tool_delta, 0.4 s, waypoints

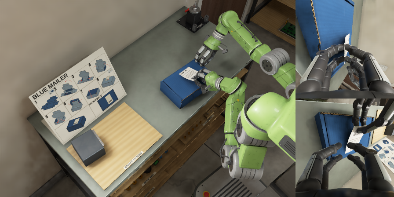R 279 1204 1033, -45 81 -38, -63 -59 -51, 12, tips 18 -14 147, 18 14 146, -18 14 146, -18 -14 147. L 255 1215 940, -54 54 65, -35 -84 42, 0, tips 18 5 146, 18 -6 146, -18 -5 146, -18 6 145. Base. Camera 1338, 0 83 55, 100 0 0

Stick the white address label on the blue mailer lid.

R500500500500500500501t500500500i500500500m500500500r500500500 L500487508515500500500t500487493i500516492m500517491r500483491 B500500500
